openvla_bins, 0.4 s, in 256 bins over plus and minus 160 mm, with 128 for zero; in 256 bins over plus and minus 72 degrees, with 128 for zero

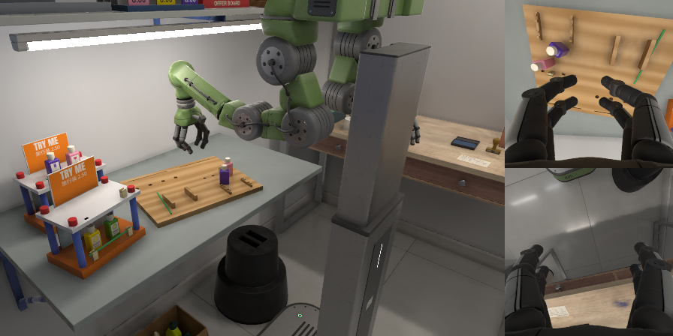R 631 -138 1578, -2 90 43, -60 -36 72, 126, tips 18 -74 147, 18 74 147, -18 74 147, -18 -74 147. L -206 -76 1281, 6 86 51, -73 39 -56, 33, tips 18 25 146, 18 -25 147, -18 -25 146, -18 24 146. Base. Camera 677, 2 -90 -44

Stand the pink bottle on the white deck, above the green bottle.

128 128 128 128 128 128 255 128 128 128 128 128 128 128 128 128 128 128 128 188 122 194 122 152 150 67 128 128 128 128 128 128 128 128 128 128 128 128 128 128 128
